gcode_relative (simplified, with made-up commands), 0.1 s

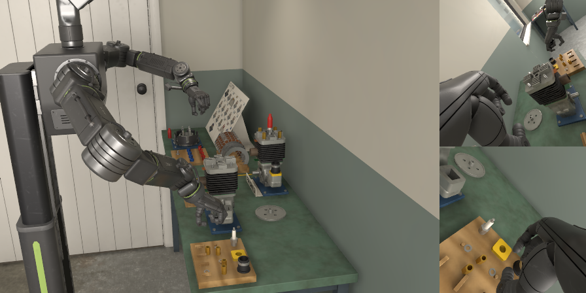R 404 -264 127, -3 0 -100, 99 11 -3, 13, tips 14 21 90, 14 58 92, 5 36 62, -8 34 55, -18 33 50. L 447 227 314, 12 -29 -95, -35 88 -31, 18, tips 14 -18 90, 14 -60 91, 5 -36 62, -8 -34 55, -18 -32 50. Base. Camera 230 -1392 776, 17 93 -34, 98 -18 -2

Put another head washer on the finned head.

T1 G91 G1 X-6.2 Y-15.2 Z-15.2 A0.0 B-0.5 C-1.3 S13.0
T2 G91 G1 X0.0 Y0.0 Z0.0 A0.0 B0.0 C0.0 S18.3
